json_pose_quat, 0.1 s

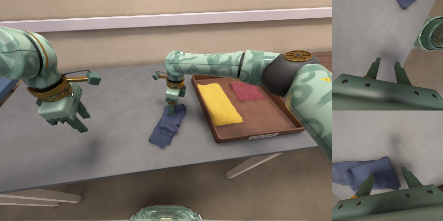R 556 -32 34, -6 2 -100, 96 -26 -6, 74. L 385 247 163, 0 0 -100, -98 -22 0, 40. Base. Head 0 52. Camera 175 0 485, 62 0 -79, 0 -100 0
{"right": {"position": [0.556, -0.032, 0.034], "rotation": [0.025, -0.793, -0.609, 0.019], "gripper": 0.074}, "left": {"position": [0.385, 0.247, 0.163], "rotation": [0.000, 0.780, -0.626, -0.001], "gripper": 0.040}, "base": [0.000, 0.000, 0.000], "head": [0.000, 0.906]}

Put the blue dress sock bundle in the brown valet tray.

{"right": {"position": [0.551, -0.030, 0.014], "rotation": [0.034, -0.793, -0.608, 0.023]}, "left": {"position": [0.385, 0.246, 0.163], "rotation": [0.000, 0.780, -0.626, -0.002]}, "head": [0.002, 0.908]}
